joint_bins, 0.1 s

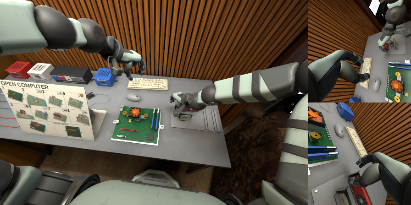R joints 127 16 33 116 15 21 -30, 503 -58 113, 6 5 -100, 88 47 8, 42, tips 13 12 104, 20 67 105, 5 67 105, -8 34 56. L joints 170 23 23 118 11 -23 -35, 464 120 342, 4 0 -100, -78 63 -4, 32, tips 13 -17 104, 20 -62 105, 5 -62 105, -8 -34 55. Torso joints 728. Base. Head 7 54. Camera 126 9 651, 58 7 -81, 12 -99 0

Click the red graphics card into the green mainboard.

128 127 127 126 136 131 142 134 128 128 128 128 128 128 128 128 128 128 128 128 128 128 128 128 128 128 128 102 128 128 128 128 128 128 128 128 128 128 128 128 128 128 128 128 128 128
